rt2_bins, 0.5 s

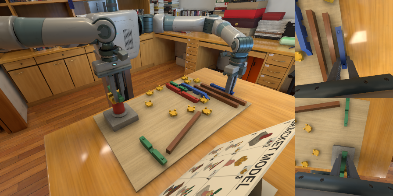R 529 -242 900, 0 0 -100, -3 -100 0, 17. L 698 333 766, 0 0 -100, 1 100 0, 21. Base. Camera 1012 -413 1223, -70 45 -56, 58 81 -7

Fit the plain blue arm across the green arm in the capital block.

0 128 129 128 128 128 128 193 128 128 128 128 128 128 238 128 128 128
